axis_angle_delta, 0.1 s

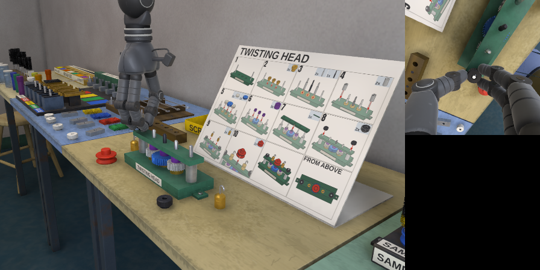R 594 128 100, 1 -1 -100, -83 -55 0, 18, tips 0 -20 176, 15 19 178, -15 20 178. Base. Camera 316 -657 334, 46 83 -31, 88 -48 0

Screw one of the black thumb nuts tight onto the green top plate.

position: -0.5 -0.8 -0.1; gripper: 1.7; thumb: 0.0 -0.1 0.0; index: 0.0 0.1 0.0; middle: 0.0 0.1 0.0
base: 0.0 0.0 0.0
